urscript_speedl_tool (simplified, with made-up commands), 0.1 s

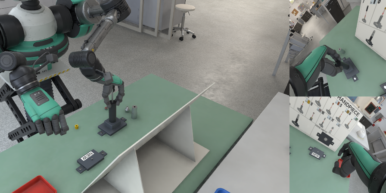R -221 506 567, 7 100 4, 76 -3 -64, 11, tips 17 28 106, 18 65 108, 7 43 74, -10 41 66, -21 39 59. L -80 541 774, 0 100 -1, -71 0 -70, 19, tips 15 -28 124, 24 -60 125, 7 -64 125, -10 -41 57, -22 -41 52. Base. Camera 656, 3 55 84, 100 -6 0

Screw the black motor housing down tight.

right: speedl(in_tool([0.000, 0.000, 0.000, 0.00, 0.00, 0.00]), a=5)
right: rq_move(225)
right: set_thumb([0.000, 0.000, 0.000])
right: set_index([0.000, 0.000, 0.000])
right: set_middle([0.000, 0.000, 0.000])
right: set_ring([0.000, 0.000, 0.000])
right: set_little([0.000, 0.000, 0.000])
left: speedl(in_tool([0.000, 0.000, 0.000, 0.00, 0.00, 0.00]), a=5)
left: rq_move(245)
left: set_thumb([0.000, 0.000, 0.000])
left: set_index([0.006, -0.016, -0.001])
left: set_middle([0.000, 0.000, 0.000])
left: set_ring([0.000, 0.000, 0.000])
left: set_little([0.000, 0.000, 0.000])
set_base([0.000, 0.000, 0.00])
